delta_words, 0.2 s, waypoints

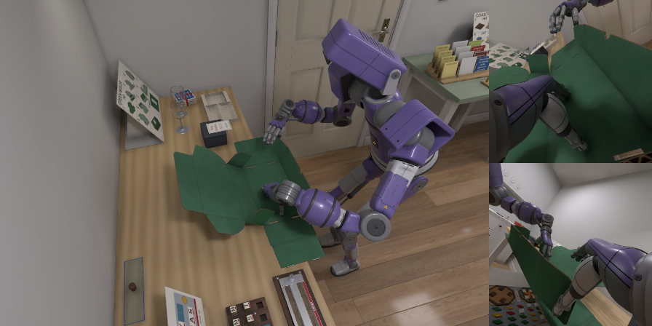R 110 944 1049, -32 69 -66, -28 -73 -62, 96, tips 16 -12 123, 21 106 124, 4 106 125, -13 107 122. L 101 1005 763, -1 100 2, 38 2 -92, 96, tips 15 11 123, 21 -101 125, 5 -99 124, -12 -102 122. Base. Camera 1820, -2 71 70, 100 2 0

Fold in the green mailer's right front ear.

R left 22 up 8 near 26 tipaway 2 ccw 9 tipright 1t500500501i500501500r500500500 L right 2 down 16 near 3 tipnear 1 tipright 1 close 3t499496501i500500500m499499502 B500500500
